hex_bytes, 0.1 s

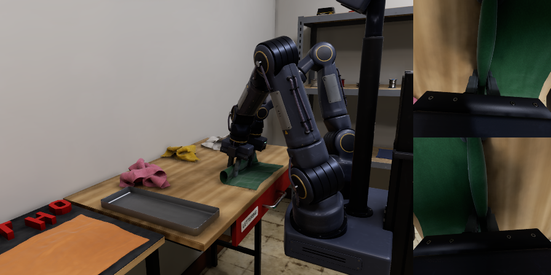R 153 401 1192, -17 98 11, -83 -20 52, 14. L 85 400 1083, -16 98 11, 83 19 -52, 15. Base. Camera 1219, -1 24 97, 100 3 0

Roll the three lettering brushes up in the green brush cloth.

80384080F792807801E518027BF81086D7FA802E3A800800800
